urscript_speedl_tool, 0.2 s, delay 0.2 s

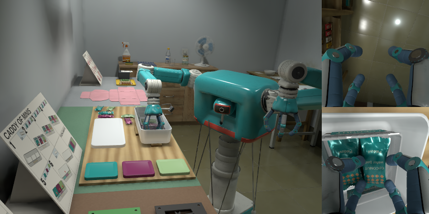R -9 479 1149, 6 94 -34, -59 -25 -77, 47, tips 0 -30 122, 31 0 123, 0 31 123, -31 0 123. L 441 334 864, 0 100 0, 36 0 93, 57, tips 0 35 123, 35 0 123, 0 -35 123, -35 0 123. Base. Camera 1323, 2 30 95, 100 -5 0

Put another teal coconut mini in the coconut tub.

speedl(in_tool([0.000, 0.000, 0.000, 0.00, 0.00, 0.00]), a=5) # right
rq_move(191) # right
set_thumb([0.000, 0.000, 0.000]) # right
set_index([0.000, 0.000, 0.000]) # right
set_middle([0.000, 0.000, 0.000]) # right
set_ring([0.000, 0.000, 0.000]) # right
speedl(in_tool([0.000, 0.000, 0.000, 0.00, 0.00, 0.00]), a=5) # left
rq_move(141) # left
set_thumb([0.000, 0.000, 0.000]) # left
set_index([0.000, 0.000, 0.000]) # left
set_middle([0.000, 0.000, 0.000]) # left
set_ring([0.000, 0.000, 0.000]) # left
set_base([0.000, 0.000, 0.00])
